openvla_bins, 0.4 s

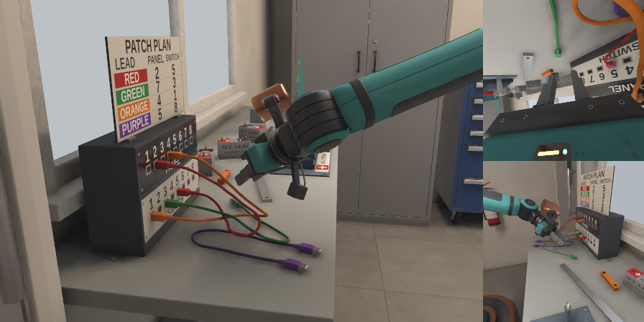R 14 32 864, -48 42 77, -78 18 -60, 30. Camera 349, -2 -96 -27

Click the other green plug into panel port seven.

127 131 134 128 135 130 76
